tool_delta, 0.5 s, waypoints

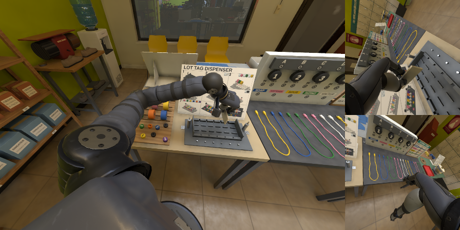R 525 176 70, 0 100 0, 72 0 69, 96, tips 15 -12 123, 21 106 124, 4 106 125, -13 107 122, -28 104 102. L 257 390 412, 8 92 39, -99 4 12, 0, tips 15 -41 124, 22 -55 125, 5 -56 124, -10 -41 58, -20 -38 54. Base. Head 46 45. Camera 541, 0 71 70, 100 0 0

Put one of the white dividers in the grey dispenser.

R499500500500500500500 L531431555501500500500t506465480i497521490m501516491r500500500l500500500 B500500499 E499500
